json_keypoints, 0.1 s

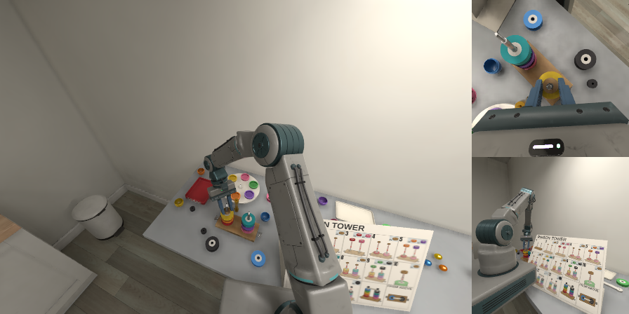R 430 259 109, -38 -26 -89, -57 82 0, 29. Base. Camera 8 162 780, 75 10 -65, 13 -99 0
{"arm": {"points": [475.8, 290.3, 215.0, 444.1, 238.7, 108.7, 416.3, 278.4, 108.7]}, "base": [0.0, 0.0, 0.000]}

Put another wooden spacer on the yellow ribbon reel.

{"arm": {"points": [475.6, 290.3, 205.1, 435.9, 250.6, 98.6, 424.4, 267.0, 98.7]}}
